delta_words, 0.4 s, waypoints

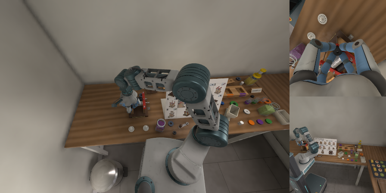R -94 610 344, 0 100 0, -1 0 100, 20, tips 0 -20 155, 19 0 156, 0 19 156, -20 0 155. Base. Head 10 55. Camera 767, 0 82 57, 100 0 0

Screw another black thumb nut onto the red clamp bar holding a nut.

R up 1 near 2 cw 49 close 15t500504498i488501495m500489494r509501496 B500500500
